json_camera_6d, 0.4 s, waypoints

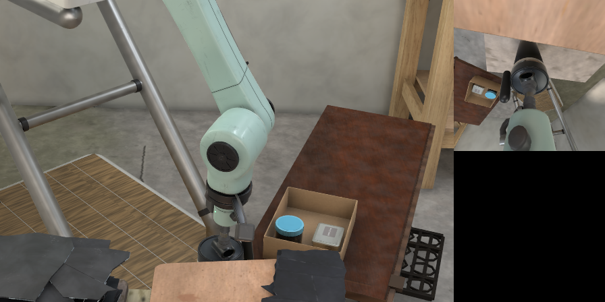R -6 150 1106, -8 81 57, -88 22 -43, 0. Camera 909, 2 -86 -50
{"arm": {"position": [-0.006, 0.150, 1.106], "rotation": [0.475, 0.536, -0.698, -0.877, 0.220, -0.427], "gripper": 0.000}}

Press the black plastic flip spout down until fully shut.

{"arm": {"position": [-0.007, 0.151, 1.109], "rotation": [0.466, 0.605, -0.645, -0.877, 0.222, -0.426], "gripper": 0.000}}
